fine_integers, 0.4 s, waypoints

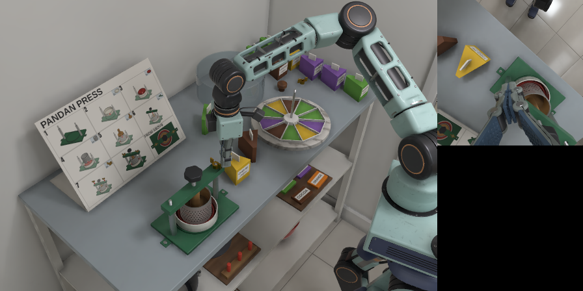R 508 98 1028, 1 0 -100, -65 76 -1, 0. Base. Camera 125 907 1941, 32 -65 -69, -89 -45 0
50850,9832,102785,-10896,29423,-100,0,0,0,0

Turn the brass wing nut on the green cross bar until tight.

53033,13403,102708,-12471,28795,-31,0,5,-1,-1
